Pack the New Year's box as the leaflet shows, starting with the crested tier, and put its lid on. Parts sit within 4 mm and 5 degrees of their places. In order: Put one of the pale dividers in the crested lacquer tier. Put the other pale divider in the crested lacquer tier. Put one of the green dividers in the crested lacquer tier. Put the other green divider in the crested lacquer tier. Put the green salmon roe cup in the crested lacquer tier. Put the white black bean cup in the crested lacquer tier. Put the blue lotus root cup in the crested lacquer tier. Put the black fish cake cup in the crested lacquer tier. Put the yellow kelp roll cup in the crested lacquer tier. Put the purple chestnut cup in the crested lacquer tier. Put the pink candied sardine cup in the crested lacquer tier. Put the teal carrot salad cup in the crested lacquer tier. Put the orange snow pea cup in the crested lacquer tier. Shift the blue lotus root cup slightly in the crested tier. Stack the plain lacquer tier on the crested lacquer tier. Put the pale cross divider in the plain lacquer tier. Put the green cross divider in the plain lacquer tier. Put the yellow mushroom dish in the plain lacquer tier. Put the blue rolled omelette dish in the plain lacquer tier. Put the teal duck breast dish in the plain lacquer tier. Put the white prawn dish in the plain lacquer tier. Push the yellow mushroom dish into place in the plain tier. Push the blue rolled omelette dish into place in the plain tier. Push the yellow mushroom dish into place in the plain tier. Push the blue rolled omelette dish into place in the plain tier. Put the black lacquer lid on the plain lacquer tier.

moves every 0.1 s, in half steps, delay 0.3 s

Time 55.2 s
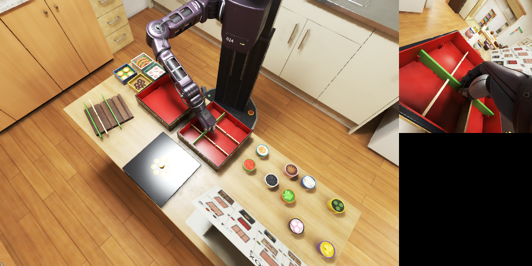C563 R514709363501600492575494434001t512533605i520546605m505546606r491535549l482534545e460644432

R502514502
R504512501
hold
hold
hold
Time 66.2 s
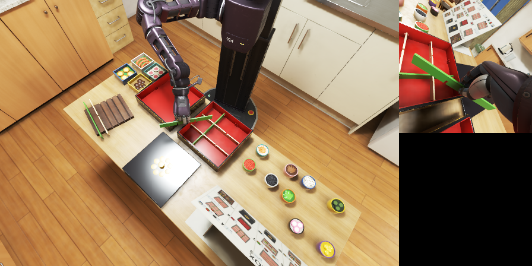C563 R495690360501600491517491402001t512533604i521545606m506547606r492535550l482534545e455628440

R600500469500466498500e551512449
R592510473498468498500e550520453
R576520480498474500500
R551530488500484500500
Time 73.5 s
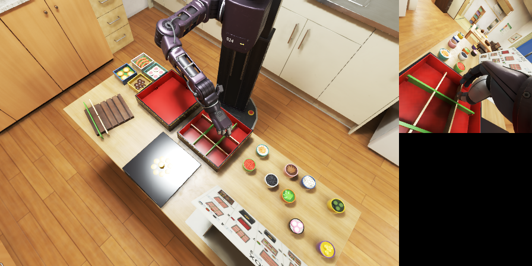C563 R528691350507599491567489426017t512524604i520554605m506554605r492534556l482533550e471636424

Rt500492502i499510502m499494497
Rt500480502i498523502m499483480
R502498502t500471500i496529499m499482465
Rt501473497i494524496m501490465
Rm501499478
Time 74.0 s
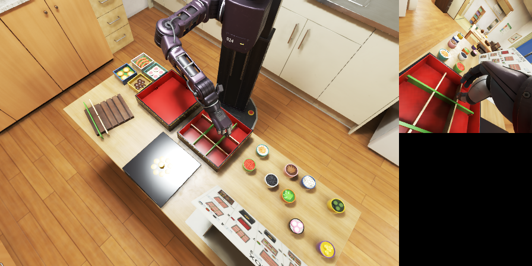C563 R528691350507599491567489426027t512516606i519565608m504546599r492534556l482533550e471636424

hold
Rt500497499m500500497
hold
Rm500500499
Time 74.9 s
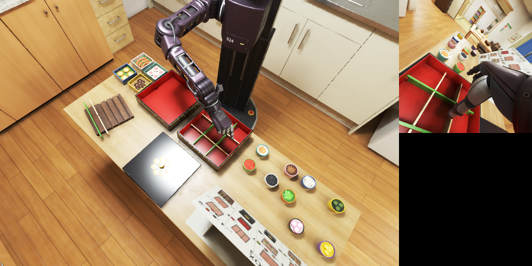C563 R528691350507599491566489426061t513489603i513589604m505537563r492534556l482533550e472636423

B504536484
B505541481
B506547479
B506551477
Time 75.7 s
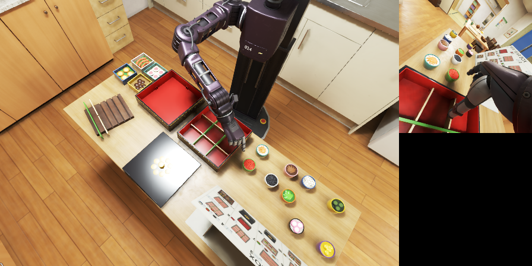C563 R541691335506599490559489420061t513489603i513589604m505537563r492534556l482533550e494636413

B509569468
R504500499 B509569468
B510571468
B510572467
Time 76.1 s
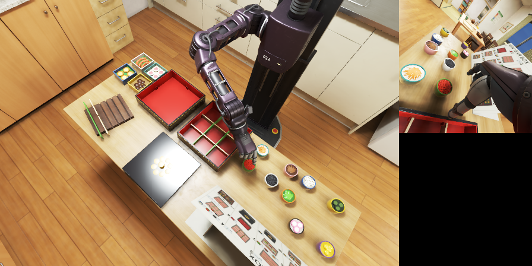C563 R551691321505599490551489415061t513489603i513589604m505537563r492534556l482533550e512636402

B509571468
B509570468
B509567469
B509565470
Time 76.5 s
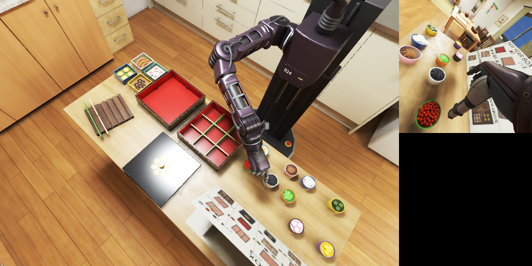C563 R560691304504599489542489410061t513489603i513589604m505537562r492534556l482533550e530636389

B508563471
B508559473
B507553475
B506549478
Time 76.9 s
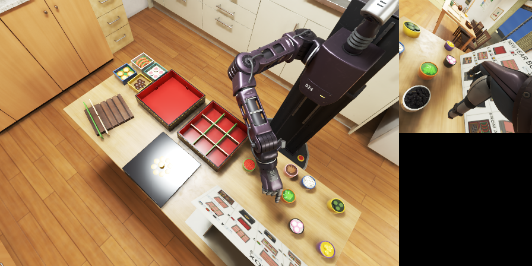C563 R568691288503599489533489406061t513489603i513589604m505537562r492534556l482533550e545636376

B505545480
B505539482
B504532485
B503526488
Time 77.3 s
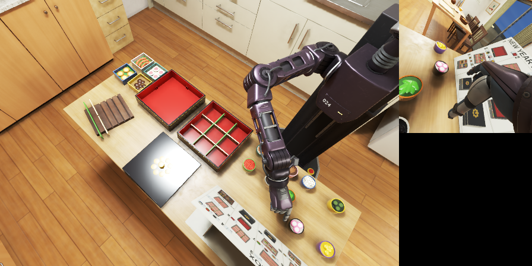C563 R572691275502599489527489404061t513489603i513589604m505537562r492534556l482533550e556636364

B502520491
B502513494
B501506497
hold
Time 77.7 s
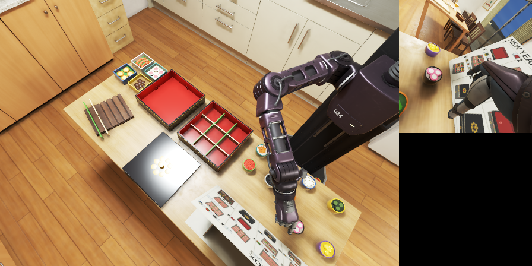C563 R575691267501599489522489403061t513489603i513589604m505537562r492534556l482533550e561636358

hold
hold
hold
hold
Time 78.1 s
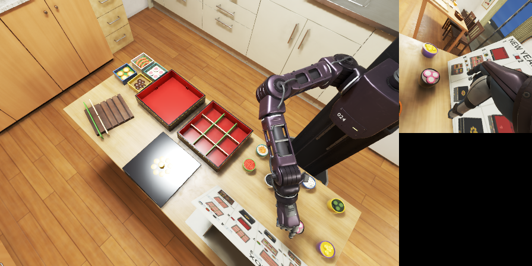C563 R575691265501599489522489403061t513489603i513589604m505537563r492534556l482533550e562636357

hold
hold
hold
R498500519500496500500t500507501i500493501
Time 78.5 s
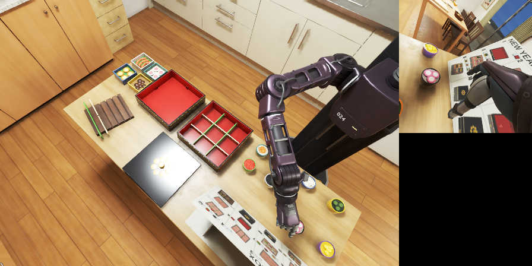C563 R575691265501599489522489403061t513489603i513589604m505537563r492534556l482533550e562636357

R490500539502492502500t500510501i500490501
R480502563504490501500i500491501
R476502581506486501500t500506500i500495500
R472504594506482501500t500510501i500489501m500500499r500500499l500500499e476510583
R470504602506482501500t499502500i499498500m499500500r500501500l500500501e479510588
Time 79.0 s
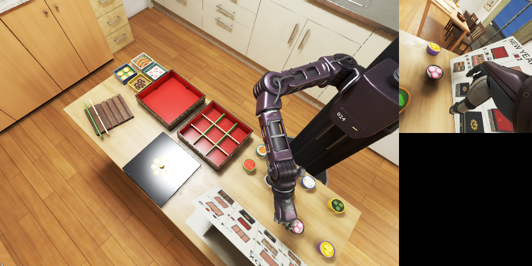C563 R572691273501600490526490404047t513498604i513580605m505537562r492534556l482533550e559637364

R468504603506482501500m500500501r500501500l500500501e485510587
R468504603506480501500t500497500m500500501r500500501l500500501
R470508600506480501500i500502500r500499500
R471512596507482503500
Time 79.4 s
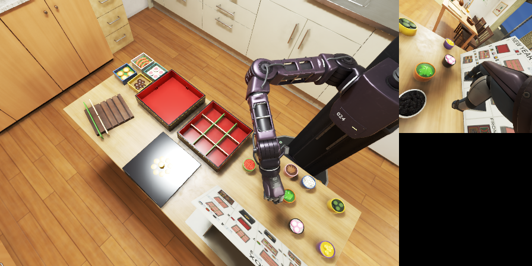C563 R565692293501600494538494408040t512503604i513575605m505537562r492534555l482533550e554639382

R475520587507484503500
R479526576506486501500e505514556
R486532552504490501500e503514534
R492534528e502512518
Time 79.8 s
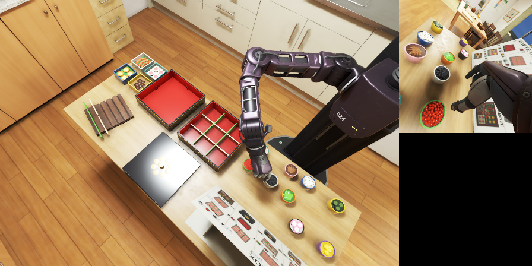C563 R559695313500600498549498413043t513501605i512577605m505537563r492533556l482533551e554643398

R498522511
R500506502
hold
hold
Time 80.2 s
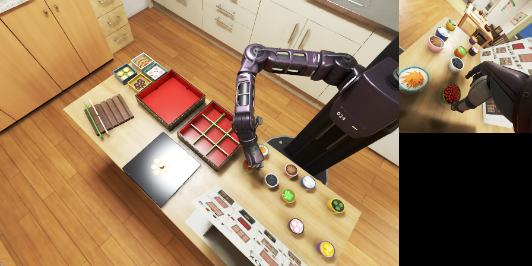C563 R556701321500600500553500415043t513501605i512577605m505537563r492533556l482533551e555645403

hold
R502512500
R502526500502498500500
R502538500
R502542500
R502538500
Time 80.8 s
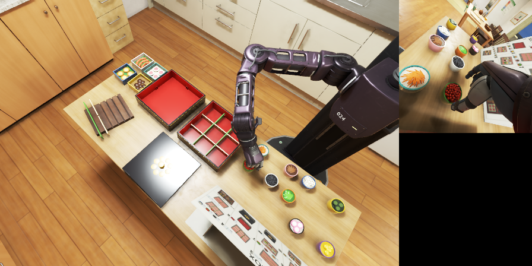C563 R556703321500600500554500416043t513501605i512577605m505537563r492533556l482533551e555647402

R502530500
R504516499
hold
hold
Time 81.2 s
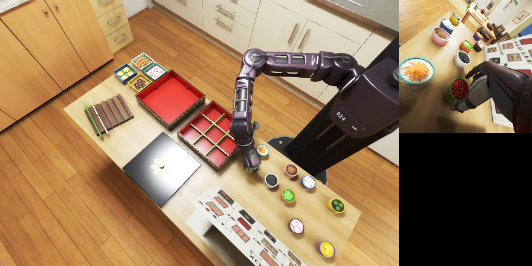C563 R556711321500600501554500416043t513501605i512577605m505537563r492533556l482533551e555651401

hold
hold
hold
R500498500
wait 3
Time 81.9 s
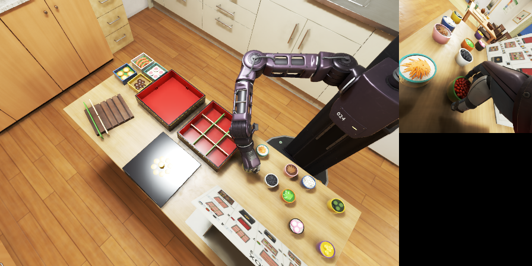C563 R556712321500600501554500416043t513501605i512577605m505537563r492533556l482533551e555651401

Rt500504500i500495500
hold
Ri500495500
Rt500503500i500495500
Rt500503500i500495500
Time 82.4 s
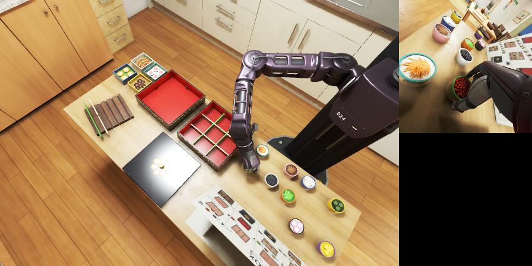C563 R556712321500600501554500416038t513504605i513573605m505537563r492533556l482533551e555651401

Ri500495500
Rt500499500i500499500m500500499
Rt500504500i500494500r500501499l500500499
Rt501510499i501490499m500500497r500500498l500500498
Rt501513499i501488499r500500497l501500498
R502488500m500500497l501500498
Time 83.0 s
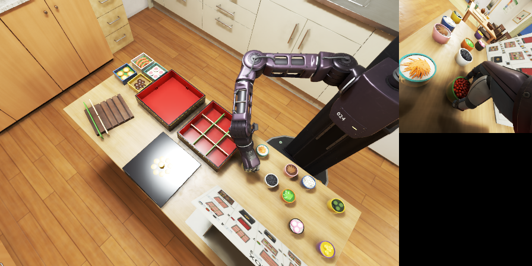C563 R556712321500600501554500416033t513506605i512568605m505537562r492534555l482533550e555651401

R502470498t500514499i501487498m500500497r500500498l501500498
R502444498r500500498e499468506
R498420500500502500500t500513499m500500497r500500498l500500498
R484408510500506500500
R461410520500514500500m500500497r500500498l500500498
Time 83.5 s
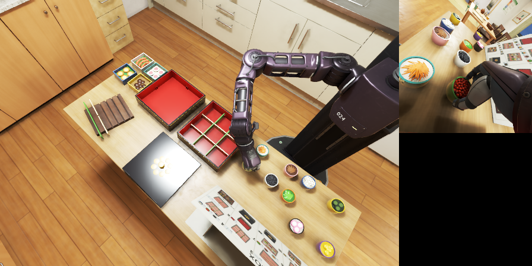C563 R556706321500600500554500416032t513507604i512568605m505537558r492533552l483533547e554648402

R437428529500520500500
R420456537500526500500e508480527
R406480542500530500500m500501498r500501498l500501498
R401492545500532500500
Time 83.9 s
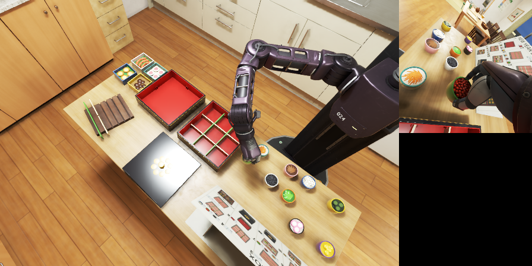C563 R548689325500600500546500411032t513507604i512568605m505537555r492533550l482533545e555641406

R405500544502532502500
R407504544502532502500
R412510541500528502500r499501499l500501499
R420518537500526502500e498506490
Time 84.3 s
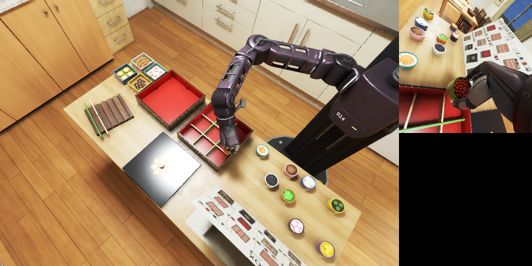C563 R528686334501600500525500403033t513507604i512568605m505538553r492534548l482534543e556641410

R439526529500520502500
R462532516500514502500
R483528506
hold
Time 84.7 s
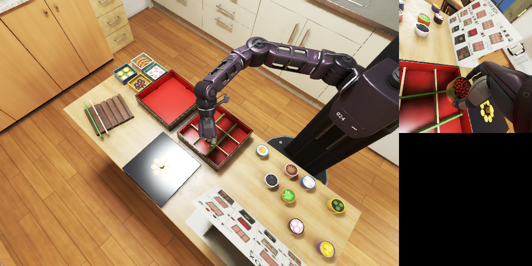C563 R511690341501600500507500400033t513507604i512568605m505538553r491535547l482535543e556642408

hold
R504498501
hold
R502500500
